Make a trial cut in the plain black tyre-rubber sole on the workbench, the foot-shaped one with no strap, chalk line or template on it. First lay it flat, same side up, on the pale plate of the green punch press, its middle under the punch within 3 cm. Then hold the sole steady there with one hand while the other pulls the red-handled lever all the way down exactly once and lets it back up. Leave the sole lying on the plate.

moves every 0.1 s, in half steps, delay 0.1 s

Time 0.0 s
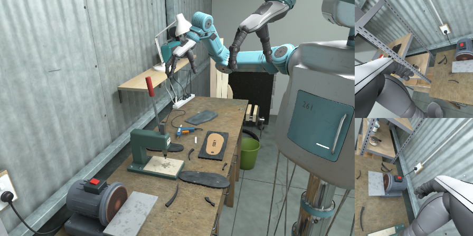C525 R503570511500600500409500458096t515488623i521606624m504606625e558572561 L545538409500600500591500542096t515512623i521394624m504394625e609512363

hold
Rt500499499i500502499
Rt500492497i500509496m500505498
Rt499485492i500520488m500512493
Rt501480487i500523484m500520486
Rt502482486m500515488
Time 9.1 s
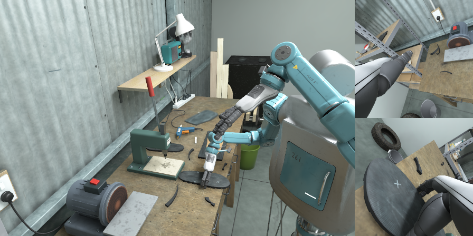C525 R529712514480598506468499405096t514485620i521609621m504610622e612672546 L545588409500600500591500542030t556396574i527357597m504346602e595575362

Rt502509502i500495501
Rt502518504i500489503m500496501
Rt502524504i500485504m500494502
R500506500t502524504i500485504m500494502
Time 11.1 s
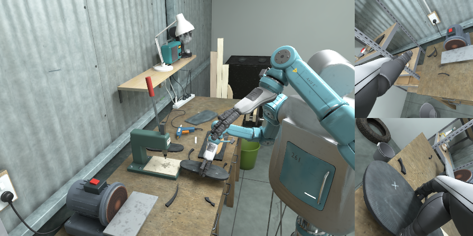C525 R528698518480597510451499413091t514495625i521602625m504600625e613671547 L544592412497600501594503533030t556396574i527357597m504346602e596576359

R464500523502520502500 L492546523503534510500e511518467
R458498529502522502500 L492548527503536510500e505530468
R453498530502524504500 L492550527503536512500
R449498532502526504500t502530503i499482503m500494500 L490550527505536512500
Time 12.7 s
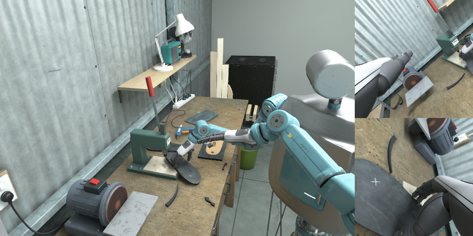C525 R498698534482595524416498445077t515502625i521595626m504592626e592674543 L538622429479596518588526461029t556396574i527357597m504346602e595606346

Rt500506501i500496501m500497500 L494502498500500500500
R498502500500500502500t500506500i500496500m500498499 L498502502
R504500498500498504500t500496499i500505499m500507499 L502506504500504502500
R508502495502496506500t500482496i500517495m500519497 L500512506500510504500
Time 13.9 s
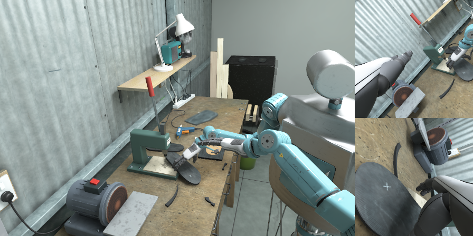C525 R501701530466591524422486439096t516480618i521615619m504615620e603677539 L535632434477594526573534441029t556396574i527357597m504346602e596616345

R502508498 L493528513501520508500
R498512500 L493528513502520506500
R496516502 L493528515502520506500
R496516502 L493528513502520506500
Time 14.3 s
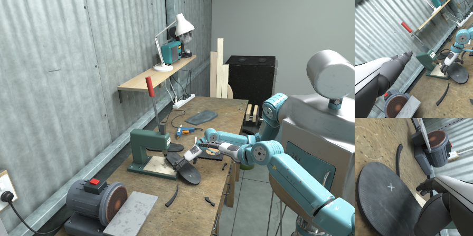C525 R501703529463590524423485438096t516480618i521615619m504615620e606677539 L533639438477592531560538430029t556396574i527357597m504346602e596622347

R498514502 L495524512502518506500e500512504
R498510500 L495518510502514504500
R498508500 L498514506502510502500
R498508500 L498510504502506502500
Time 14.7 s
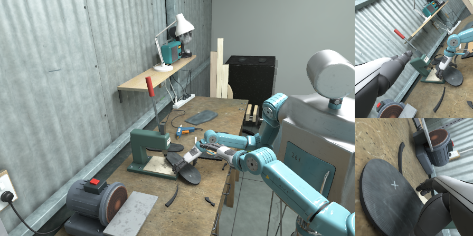C525 R501706529463590524423485438096t516480618i521615619m504615620e606677538 L532642440477591534551541425029t556396574i527357597m504346602e595624347

R500504500 L498504502
hold
hold
Ri500499501m500500501
Rt500505504i500493504m500494504
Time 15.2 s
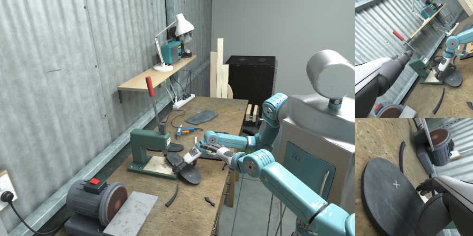C525 R501706529463590524423485438096t516480618i521615619m504615620e606677538 L532643440477591535550542424029t556396574i527357597m504346602e595625348

Rt500510506i500488506m500488505
Ri500487505m500487504
Rt500510504i500487504m500488502
Rt500500499i500489502m500490501
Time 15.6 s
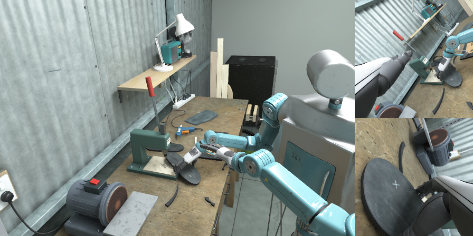C525 R501706529462589524423484438096t515485622i521606624m504603625e606677538 L532643440477591535550542424029t556396574i527357597m504346602e595625348

Rt500504501i500502499m500499500
Rt500516504i500495501m500497500
Rt500529506i500488503m500494501
Rt500534505i500482504m500490501
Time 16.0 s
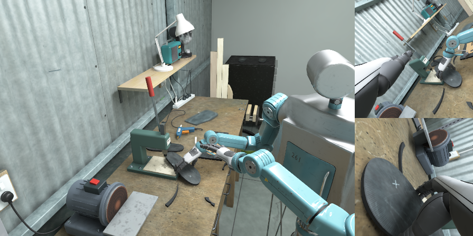C525 R501706529462589524423484438096t516489623i521605624m504601625e606677538 L532643440477591535550542424029t556396574i527357597m504346602e595625348

Rt500530504i500481504m500488501
Rt500533503i500476505m500483499
hold
Rm500484499
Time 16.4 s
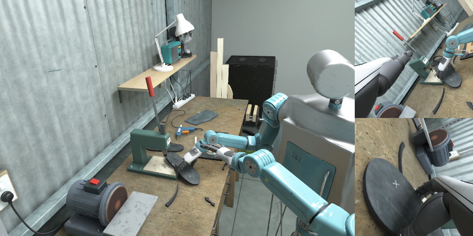C525 R501706529462589524423484438093t515493624i520603625m504599625e606677538 L532643440477591535550542424029t556396574i527357597m504346602e595625348

hold
hold
R498502504500502496500
R496498504499504492500
R494494503499506488500e476504496
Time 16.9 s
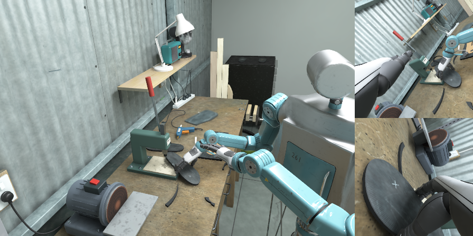C525 R501705529464590523423484439092t515493625i521602626m504598625e606677538 L532643440477591535550542424029t556396574i527357597m504346602e595625348

R492488503497508486500
R492484505497508484500
R492482505497508486500
R494480502497508486500
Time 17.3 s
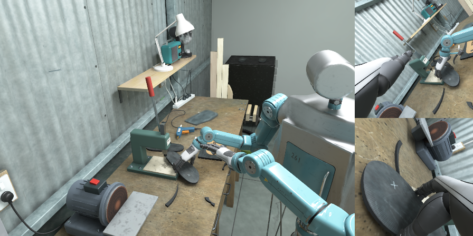C525 R499703530476594522418492443092t515493625i521601626m504598625e598677539 L532643440477591535550542424029t556396574i527357597m504346602e595625348

R496478502497508486500
R496482502497506490500
R496488502499504492500
R498492500
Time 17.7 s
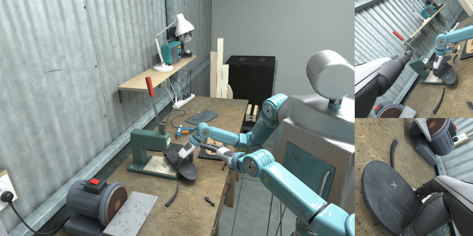C525 R499700530484596521415497447092t515493625i521601626m504598625e594676540 L532643440477591535550542424029t556396574i527357597m504346602e595625348

hold
hold
hold
R492498499
R482498501
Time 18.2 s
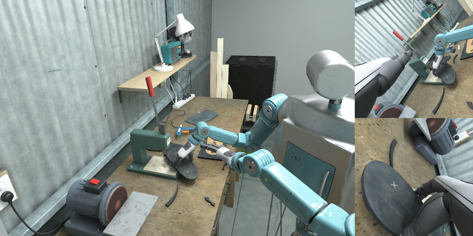C525 R499700530485597521415499447092t515493625i521601626m504598625e592676540 L532643440477591535550542424029t556396574i527357597m504346602e595625348

R474498502502500502500
R468498501504500504500
R462498501504500504500
R458500501506500502500
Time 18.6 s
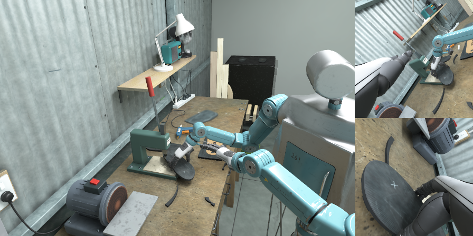C525 R494700531484596522415498447092t515493625i521601626m504598625e588675540 L532643440477591535550542424029t556396574i527357597m504346602e595625348

R458500499506500504500
R460502497508500505500
R464504497508500505500
R470504498506500504500
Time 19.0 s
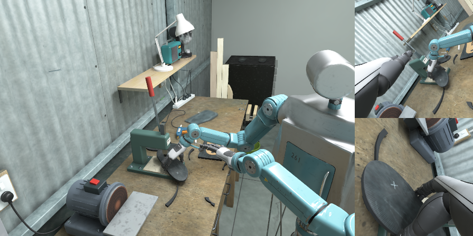C525 R484701531482594527415499447092t516493625i521601626m504598625e579673538 L532643440477591535550542424029t556396574i527357597m504346602e595625348

R480508498
R488510499502500502500
R494510502
R496508502
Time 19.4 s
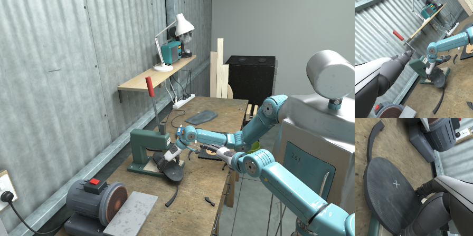C525 R480702531480594529415499447092t515493625i521601626m505598625e577673537 L532643440477591535550542424029t556396574i527357597m504346602e595625348

Rt500530502i500479503m500486500
hold
hold
Rt500515503i500490502m500493500
Rt500501500i500501500m500501500
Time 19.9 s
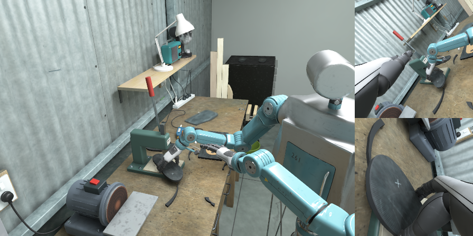C525 R479703531480594529415498447091t515493624i521600626m505597626e577673537 L532643440477591535550542424029t556396574i527357597m504346602e595625348

Rt500499500i500501500
Ri500501500m500502500
Rt499500500i500501500m500502500
Rt500501500m500502500
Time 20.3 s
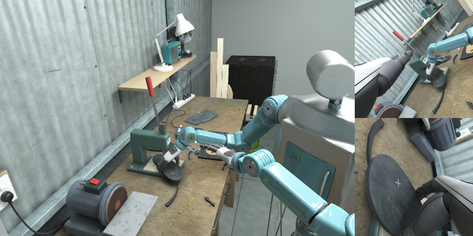C525 R479703531480594529415498447096t515489623i520604625m505600626e577673537 L532643440477591535550542424029t556396574i527357597m504346602e595625348

Rt500495497i501509495m500511496
Rt500486493i501514492m499515494
Rt498486492i501515490
Rt500493496i501511493
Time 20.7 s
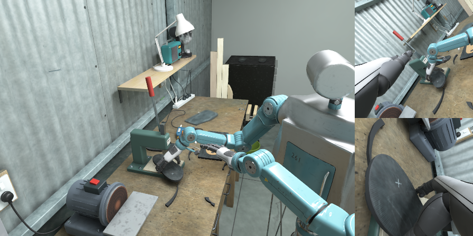C525 R479704531480594529415498447096t515480619i521612622m504612622e577673537 L532643440477591535550542424029t556396574i527357597m504346602e595625348

Rt500500499i500503497
Rt501503501i500498501
Ri500496502
hold
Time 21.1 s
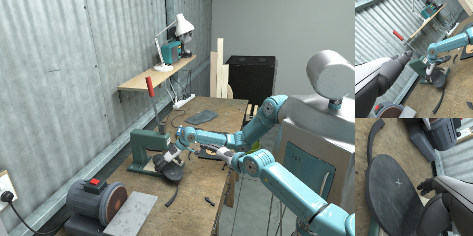C525 R479704531480594529415499447096t515478617i521617617m504616620e577673537 L532643440477591535550542424029t556396574i527357597m504346602e595625348

R500498500
hold
R502492496
R505482492
R513468487e504502496
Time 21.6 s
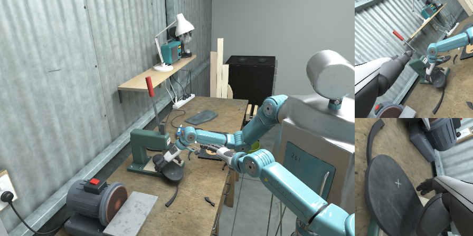C525 R480703531480594529415498447096t515478617i521615618m504616620e577673537 L532643440477591535550542424029t556396574i527357597m504346602e595625348

R525456484e510504499
R543444489496502502500e523504508
R562436505490504501500e537506517
R570430524482508505500
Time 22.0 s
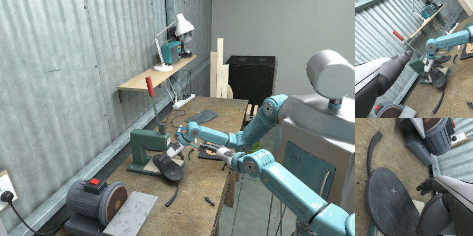C525 R485694528480594529415497448096t515478617i521615618m504616620e580674537 L532643440477591535550542424029t556396574i527357597m504346602e595625348

R567430542473512506500
R560432551469514508500
R558434555467514509500
R558438555467514509500
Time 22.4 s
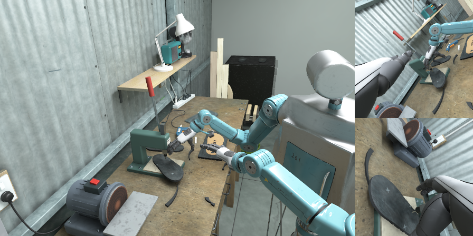C525 R499679535476596514412485456096t515478617i521615618m504616620e590675541 L532643440477591535550542424029t556396574i527357597m504346602e595625348

R552442550471514508500
R543452542475512506500
R533462533480510504500
R522474522488506503500
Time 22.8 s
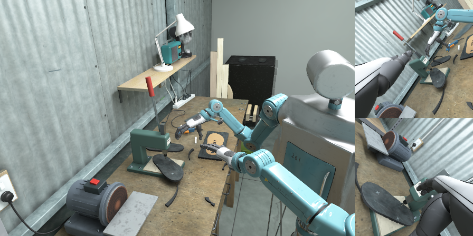C525 R509667544470595496409471469096t515478617i521615618m504616620e595675542 L532643440477591535550542424029t556396574i527357597m504346602e595625348

R509488511494502502500
hold
hold
R500500500
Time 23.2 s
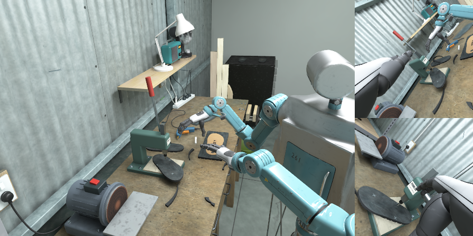C525 R512664547469595491409467473096t515478617i521615618m504616620e596675542 L532643440477591535550542424029t556396574i527357597m504346602e595625348

hold
R500500502500502498500
R498498506498506498500
R495496514494512498500e500496504
R492492521492520499500e505492512
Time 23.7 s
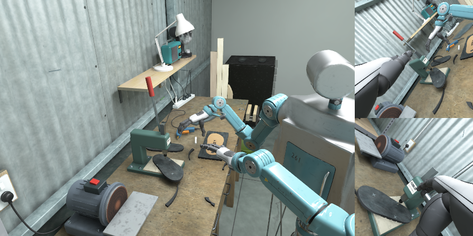C525 R512663547470595491408468475096t515478617i521615618m504616620e596675543 L532643440477591535550542424029t556396574i527357597m504346602e595625348

R491490531488526499500e508488521
R489486537486532499500e510484525
R484480543484536501500e510478529
R482474547482540503500e511476533
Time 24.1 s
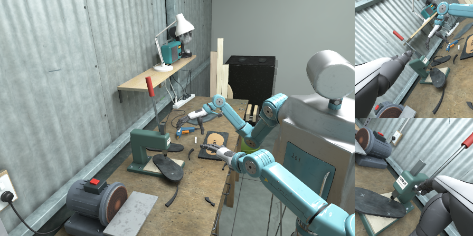C525 R510661553469594489405468495096t515478617i521615618m504616620e597672546 L532643440477591535550542424029t556396574i527357597m504346602e595625348

R480468551477544506500e511472537
R476462554477548510500e511468539
R473454556475548514500e511464539
R469446556474546520500e509460539
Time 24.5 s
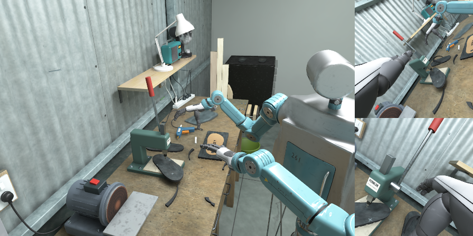C525 R506654564461591486411467530096t515478617i521615618m504616620e599666554 L532643440477591535550542424029t556396574i527357597m504346602e595625348

R468438554472546526500e509458539
R466432547471542530500e507456539
R465426541471538534500e503452536
R461420531471532538500e499450534
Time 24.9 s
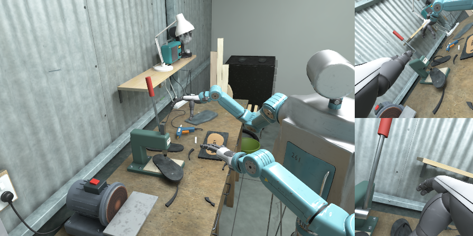C525 R498641575441579484432463563096t515478617i521615618m504616620e601657563 L532643440477591535550542424029t556396574i527357597m504346602e595625348

R462418523469526540500e497450532
R461418513469518542500e494450530
R462418503469512542500e490450525
R463420491469506540500e488452523
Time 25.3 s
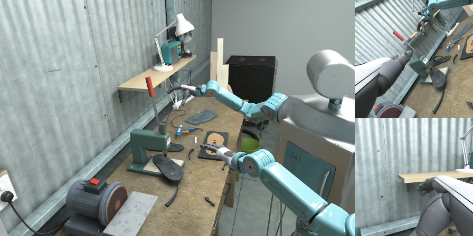C525 R489623581419556482457463582096t515478617i521615618m504616620e600646570 L532643440477591535550542424029t556396574i527357597m504346602e595625348

R463426483469500538500e484454519
R466434475469496536500e483458515
R468440469471492532500e483460513
R471448466472488528500e483462511
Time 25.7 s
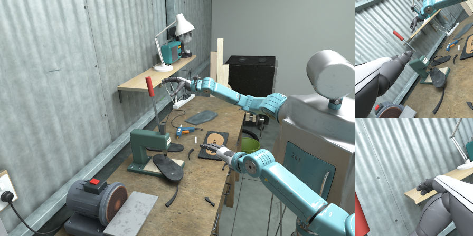C525 R481606577407527474467472590096t515478617i521615618m504616620e597636574 L532643440477591535550542424029t556396574i527357597m504346602e595625348

R473456462474486524500e481470507
R477464462476484520500e484474505
R481472466479486516500e488474505
R484478471481488512500e488480503
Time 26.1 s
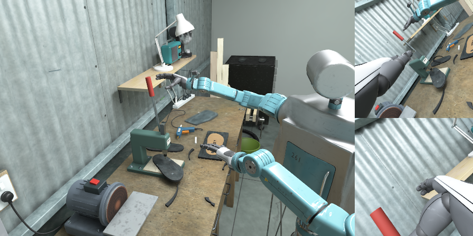C525 R475595568408502460460484590096t515478617i521615618m504616620e593627576 L532643440477591535550542424029t556396574i527357597m504346602e595625348

R486484475485488509500e488486501
R490490481490490505500e494488502
R495494488494494503500
R498496494
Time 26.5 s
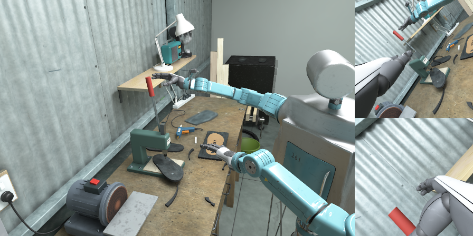C525 R472592563411493454455490589096t515478617i521615618m504616620e591625576 L532643440477591535550542424029t556396574i527357597m504346602e595625348

hold
hold
R500500500
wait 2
L500502500
L500506500e500512502
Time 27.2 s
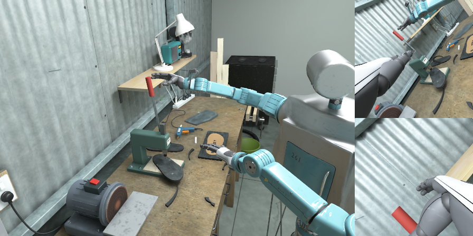C525 R472591562412492453454490588096t515478617i521615618m504616620e591625576 L532643440477591535550542424029t556396574i527357597m504346602e595625348

R500498500e498504500 L500510500e498522504
Re496506500 L500516500e498528504
Re496510500 L500518500e496530502
Re494512500 L500522500e496534502
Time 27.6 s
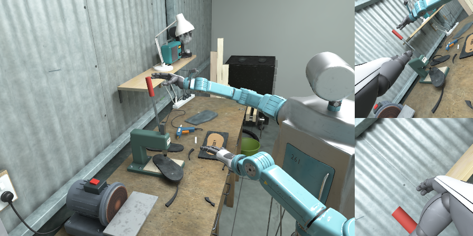C525 R472591562412492453454491588096t515478617i521615618m504616620e590626576 L532646440477591535550542424029t556396574i527357597m504346602e595629348

Re494516500 L500526500e496538502
Re492518499 L500528500e496540502
Re490522499 L500532500e494544502
Re490524497 L500536500e494548502
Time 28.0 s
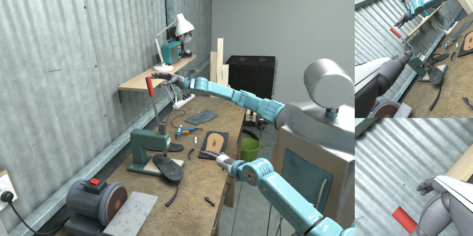C525 R472591562412492453454490588096t515478617i521615618m504616620e588630576 L532653440477591535550542424029t556396574i527357597m504346602e594640349

R500498500e488526497 L500538500e494550502
Re486526497 L500540500e494550500
Re486528497 L500544500e492552499
Re484530495 L498544500e492554499
